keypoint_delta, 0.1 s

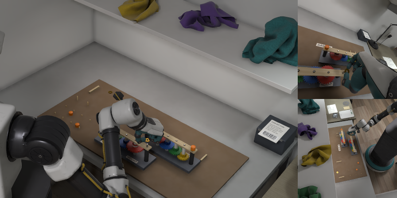R 54 1146 1293, -6 99 10, 89 1 46, 5, tips 18 32 106, 18 60 108, 6 45 63, -10 43 56, -22 42 51. Base. Camera 1263, 3 60 80, 100 -5 0

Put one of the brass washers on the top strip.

R501505501504500503494500498t500502498i500496498m500500500r500499500l501499501 B500500500
